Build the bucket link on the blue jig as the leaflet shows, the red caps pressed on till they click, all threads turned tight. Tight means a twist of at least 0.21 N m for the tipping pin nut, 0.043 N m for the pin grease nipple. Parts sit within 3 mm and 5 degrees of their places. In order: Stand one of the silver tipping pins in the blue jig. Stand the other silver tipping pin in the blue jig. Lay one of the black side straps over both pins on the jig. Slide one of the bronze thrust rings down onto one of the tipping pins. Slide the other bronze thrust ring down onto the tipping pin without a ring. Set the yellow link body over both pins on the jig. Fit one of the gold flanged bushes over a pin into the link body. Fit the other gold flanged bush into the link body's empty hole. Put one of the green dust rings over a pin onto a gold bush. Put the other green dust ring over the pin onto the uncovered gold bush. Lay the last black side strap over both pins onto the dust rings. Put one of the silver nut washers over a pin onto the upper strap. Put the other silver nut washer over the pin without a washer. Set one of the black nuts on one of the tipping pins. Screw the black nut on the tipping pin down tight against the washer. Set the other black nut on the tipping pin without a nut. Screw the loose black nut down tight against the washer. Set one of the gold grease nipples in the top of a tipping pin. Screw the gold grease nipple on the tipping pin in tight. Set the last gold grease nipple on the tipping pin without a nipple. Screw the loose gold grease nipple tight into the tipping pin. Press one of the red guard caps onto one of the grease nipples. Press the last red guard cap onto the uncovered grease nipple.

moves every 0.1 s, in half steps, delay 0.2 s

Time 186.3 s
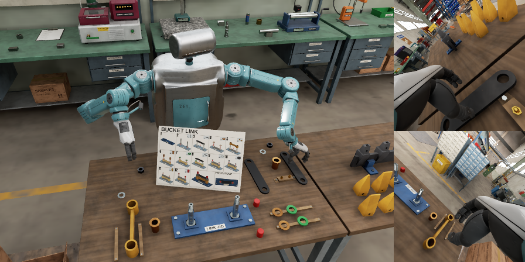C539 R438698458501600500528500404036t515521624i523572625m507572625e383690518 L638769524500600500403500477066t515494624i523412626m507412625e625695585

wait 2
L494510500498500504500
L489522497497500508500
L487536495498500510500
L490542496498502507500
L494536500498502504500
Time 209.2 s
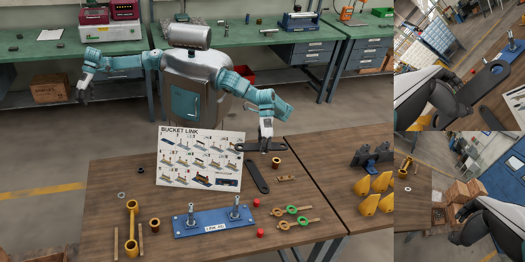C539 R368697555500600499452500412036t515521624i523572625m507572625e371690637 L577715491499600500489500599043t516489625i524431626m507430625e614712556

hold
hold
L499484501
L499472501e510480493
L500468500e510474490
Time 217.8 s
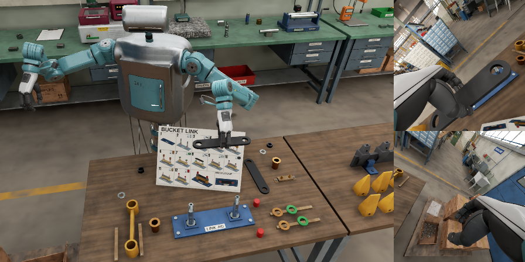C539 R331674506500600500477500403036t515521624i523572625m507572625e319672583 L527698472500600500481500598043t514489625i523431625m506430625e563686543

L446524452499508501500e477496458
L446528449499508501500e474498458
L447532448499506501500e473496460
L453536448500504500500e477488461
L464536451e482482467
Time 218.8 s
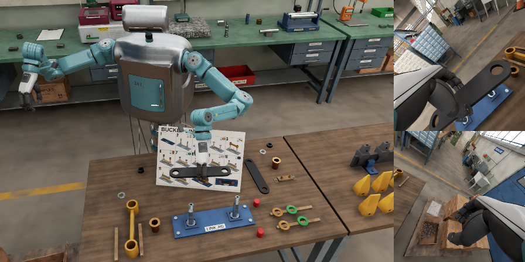C539 R331674506500600500477500403036t515521624i523572625m507572625e319672583 L507717448500600500488500599043t514489625i523431625m506430625e553680526

L525520468499496501500e500470489
L529516472500494500500e500472492
L533512477500494500500e502474493
L534508481500494500500i498523492e502474493
L536506482e503478497
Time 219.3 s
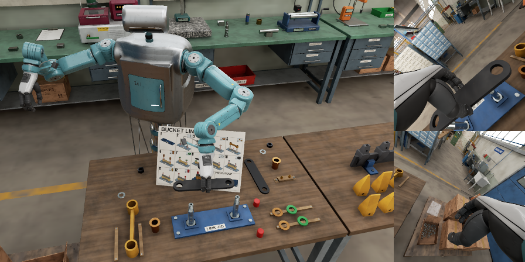C539 R331674506500600500477500403036t515521624i523572625m507572625e319672583 L513724439500600500484500599043t514489625i523431625m506430625e553673523

L531504484499496501500e502480496
L529500486500496500500e501486499
L524498491500496500500e501490499
L517496495e501490499
L511496497e503492503
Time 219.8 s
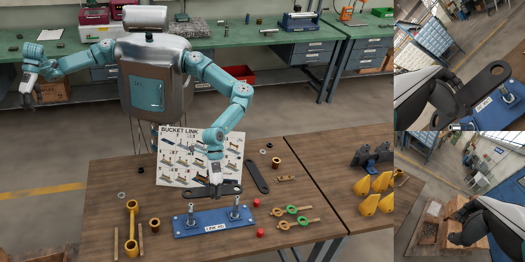C539 R331674506500600500477500403036t515521624i523572625m507572625e319672582 L521727435499600500480500598043t514489625i524431625m507430625e553669522

L504492499e500496500
Le500498500
hold
hold
hold
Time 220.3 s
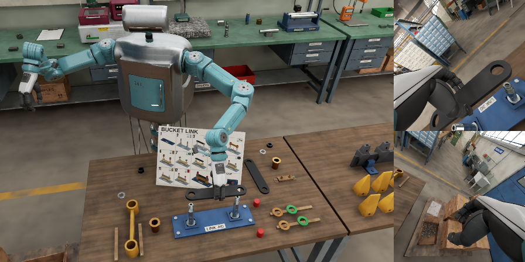C539 R331674506500600500477500403036t515521624i523572625m507572625e319672583 L523727434499600500480500598043t514489625i524431625m507430625e553668522

Lt505457488m499521490
hold
L500494503
hold
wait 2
L499508501
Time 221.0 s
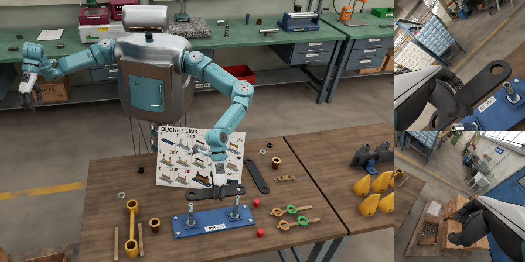C539 R331674506500600500477500403036t515521624i523572625m507572625e319672583 L524727434499600500480500598043t515489625i524431625m507431625e553668523

L499524501499498499500
L499532501
L500524500
L499512501
hold
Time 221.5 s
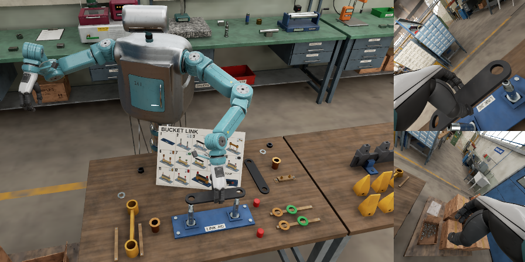C539 R331674505500600500477500403036t515521624i523572625m507572625e319672583 L524734434500600499479500598043t515489625i524431625m507431625e552670522

L499494501
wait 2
L497504508501500499500
L495518515
L495528515502498496500
L498532510
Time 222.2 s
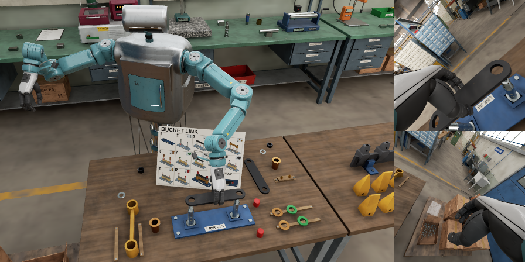C539 R331674506500600500477500403036t515521624i523572625m507572625e319672583 L523736435500600500479500598043t515489625i524431625m507431625e552671522

L497536506
L500536503
L499528501
L499520501
L499508501
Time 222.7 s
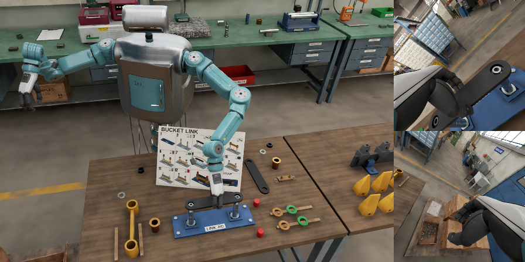C539 R331674506500600500477500403036t515521624i523572625m507572625e319672583 L523746437502600500478500598043t516489625i524431625m507431624e550675522

hold
hold
L501498501
L501502501501502501500
L500506500
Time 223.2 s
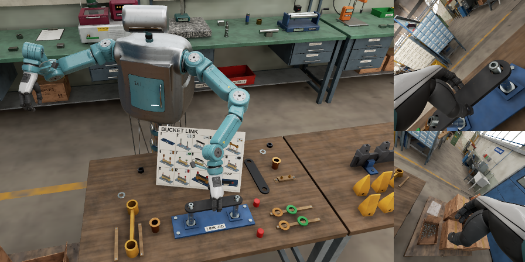C539 R331674506500600500477500403036t515521624i523572625m507572625e319672583 L523749437502600500478500598043t516489625i524431625m507431624e550676522

L500504500
L497500500
L500496500
L500496500e499494496
L504496502e501496499
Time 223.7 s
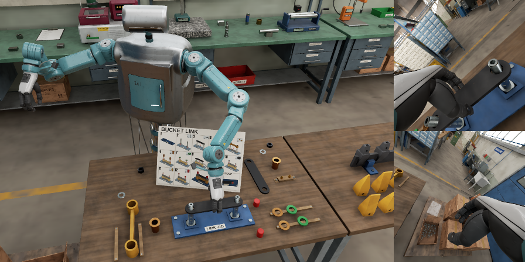C539 R331674506500600500477500403036t515521624i523572625m507572625e319672583 L523751437501600501479500598043t516489625i524431625m507431624e549677522

L503494503e503496500
L500494506e503496500
L497494506t502457488e501500499
L497496503e499500496
L496496501e497500494
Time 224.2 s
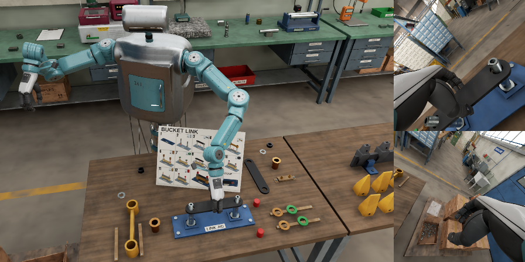C539 R331674506500600500477500403036t515521624i523572625m507572625e319672583 L523752437501600501479500598043t516489625i524431625m507431624e550677522

L496496498e496500496
L496496498e496500496
L499496496
hold
L501494499
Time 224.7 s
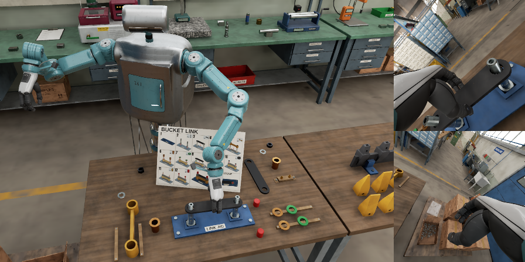C539 R331674506500600499477500403036t515521624i523572625m507572625e319672583 L523752437501600501479500598043t515489625i524431625m507431625e549677521

L501494501
L501494504
hold
hold
hold
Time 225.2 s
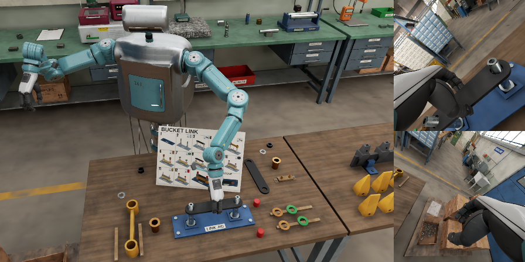C539 R331674506500600500477500403036t515521624i523572625m507572625e319672583 L523752437501600501479500598043t515489625i524431625m507431624e549677521

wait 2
L499504501501500499500
L499516501
L499532501
L500544500
L499552501
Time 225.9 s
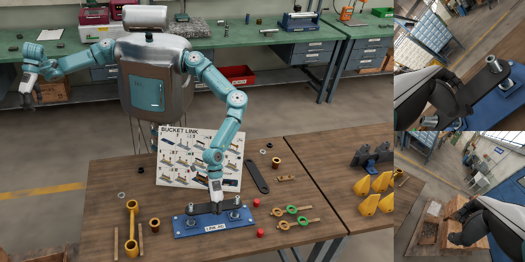C539 R331674506500600500477500403036t515521624i523572625m507572625e319672583 L523757437502600501478499598043t515489625i524431625m507431624e547679521

L499552501
L499546501
L499540501
L499526501
L499514501
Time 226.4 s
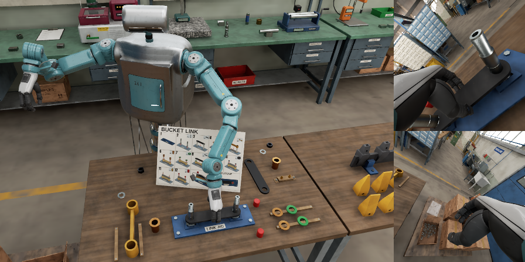C539 R331674506500600500477500403036t515521624i523572625m507572625e319672583 L523771437502600501479499598043t515489625i524431625m507431624e541686519

L500504500
hold
hold
hold
L499498501499500499500t501477497i499512497m499511496
Lt499500500i500501500m500501500
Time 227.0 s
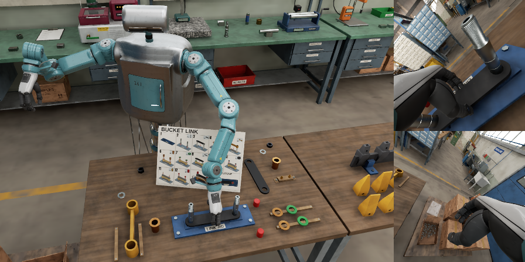C539 R331674506500600500477500403036t515521624i523572625m507572625e319672583 L523774437502600501479499598043t515489625i524431625m507431624e540688519

L499496501t500501500i500499500m500499500
Lt500501500i500498500m500498500
Lt500501500i500498500m500498500
L501500501t501502500i500498500m500498500
Lt501503499i500490500m500491500
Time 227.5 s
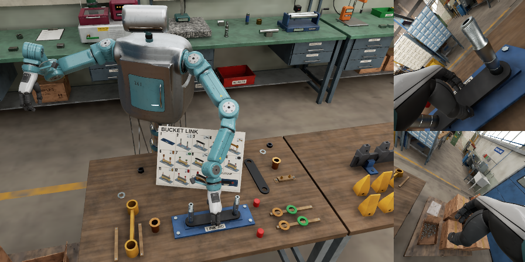C539 R331674506500600499477500403036t515521624i523572625m507572625e319672583 L523773437502600500479500598049t515492625i524428626m507428625e540688519

Lt500503499i500487499m500488500
Lt500500499i500489500m500489500
Lt500498500
Li500498500
Lt500498501
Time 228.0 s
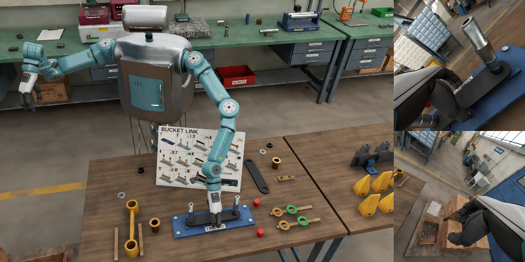C539 R331674506500600500477500403036t515521624i523572625m507572625e319672583 L523773437502600500479500598064t515494624i524415626m507415625e540688519

L500494500
L500484500
L500466500
L500444500e527464502
L500422500
L500406500
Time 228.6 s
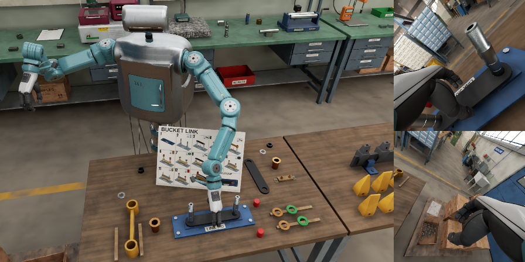C539 R331674506500600499477500403036t515521624i523572625m507572625e319672583 L523768437502600500479500598062t515492625i524415625m507415625e543684520

L500398500
L500396500
L500406500
L500422500
L500442500
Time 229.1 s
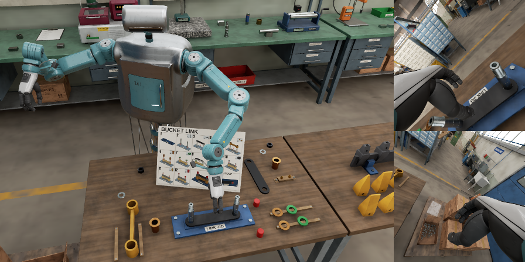C539 R331674506500600499477500403036t515521624i523572625m507572625e319672583 L523743437503600500479500598062t515492625i524415625m507415625e552673522

L499460499
L500476500
L500490500
hold
hold
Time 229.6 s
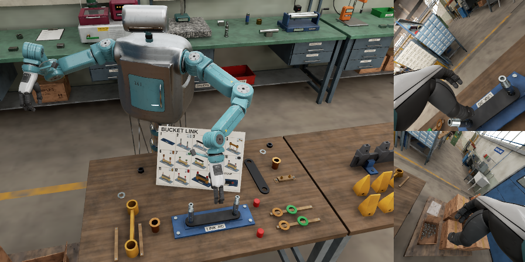C539 R331674506500600499477500403036t515521624i523572625m507572625e319672583 L523732437502600501479500598062t515492625i524415625m507415625e553670523

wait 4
L499502499
hold
hold
hold
B498504500
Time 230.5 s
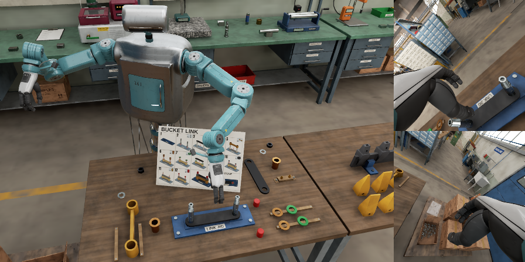C539 R331674506500600499477500403036t515521624i523572625m507572625e319672583 L523732437502600501479500598062t515492625i524415625m507415625e553670523

B492513500
B484526500
B477538499
B473546499
B472548500
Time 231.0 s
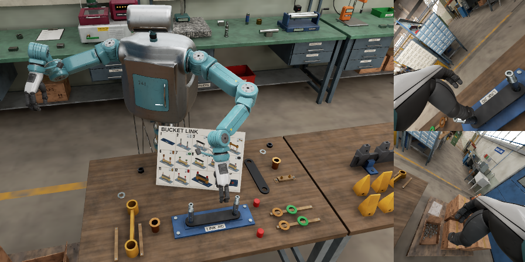C539 R342674509501600500477500403036t515521624i523572625m507572625e331672585 L534732439503600501479500598062t515492625i524415625m507415625e564670525

B473546500
B476540499
B482530499
B490516500
R493504498
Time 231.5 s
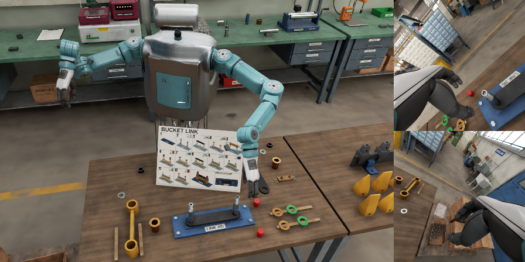C539 R370673515500600499476499403036t515521624i523572625m507572625e357672592 L561732445502600500479500598062t515492625i524415625m507415625e591670531

hold
hold
L503500500
hold
hold
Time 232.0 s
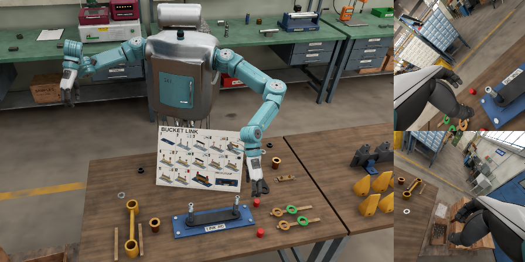C539 R370674515500600499476500403036t515521624i523572625m507572625e358672592 L561732445502600501479500598062t515492625i524415625m507415625e591670531

hold
hold
hold
hold
hold
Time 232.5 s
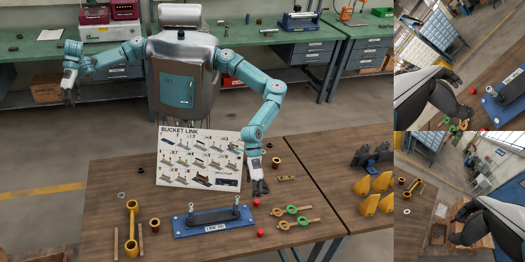C539 R370674515500600499476500403036t515521624i523572625m507572625e358672592 L561732445502600501479500598062t515492625i524415625m507415625e592670531

R499508499e500512497 L500508500e499518501
R499524499e502530493 L500524500e500544503
R501542499e500548492 L500544500e500566503
R500552497e500556492 L499554499e499574501
R499556499e500558494 L500556500e497574503
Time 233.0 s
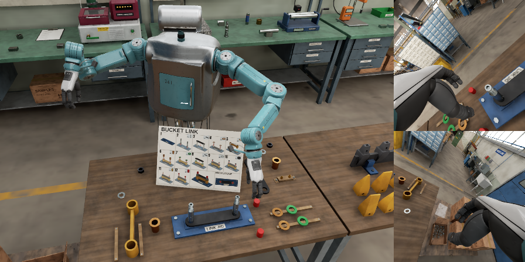C539 R370679515500600500476500403036t515521624i523572625m507572625e358677591 L561737445502600501479500598062t515492625i524415625m507415625e592678532

R500546500e497548494 L500546500e499560501
R501540501e496544493 L500542500e500554500
R500540500e497546491 L500540500e500556500
R500542500e497546491 L500542500e500558500
R500540500e497546491 L500540500e500558500
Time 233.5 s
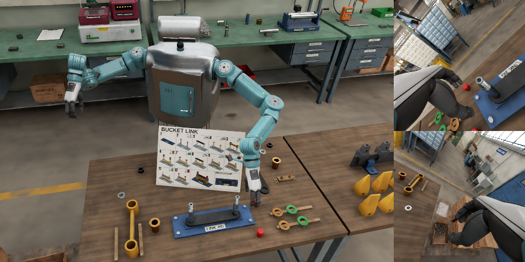C539 R370691515500600499476500403036t515521624i523572625m507572625e358691590 L561749445502600501479500598062t515492625i524415625m507415625e592694532

R500530503e497542489 L500532500e501556501
R500516503e497528486 L500516500e501548501
R501504501 L501502501e499526501
hold
hold
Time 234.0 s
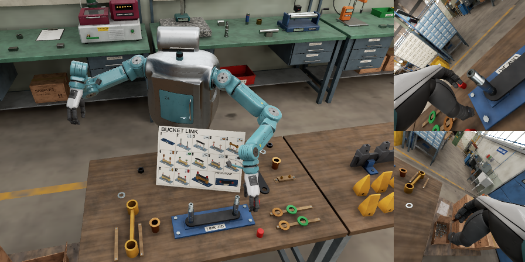C539 R370698515500600500476500403036t515521624i523572625m507572625e357700587 L561756445502600501479500598062t515492625i524415625m507415625e592707533

hold
hold
hold
Lt500502500i499496501m499506498
R500500500 Lt500509500i496490501m498525488
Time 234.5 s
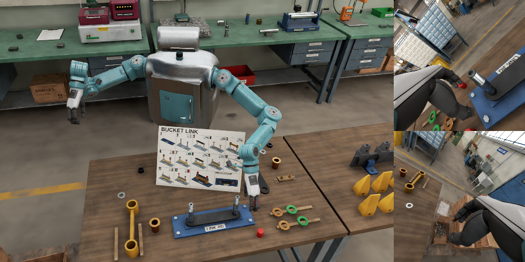C539 R370698515500600499476500403036t515521624i523572625m507572625e357700588 L561755445502600501479500598062t515492625i524415625m507415625e592706533

Lt500516499i494484499m499537469
Lt500517498i494485497m500533455
Lt500512498i495490497m502517464
Li497495499
Lm500501493
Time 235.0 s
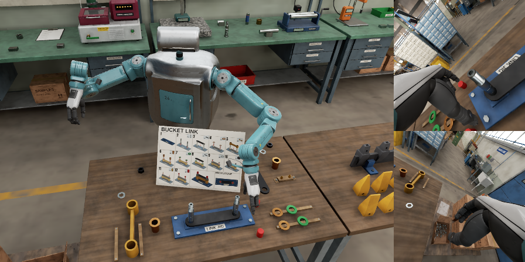C539 R370698515500600499476500403036t515521624i523572625m507572625e357700587 L561755445502600500479500598069t515510623i517396624m506456581e592706533

Lt500501500
hold
L504502499499498501500t500490502i500510502
L513506499497494506500t500484501i500516501
L527512499493488510500t500485499i500516498
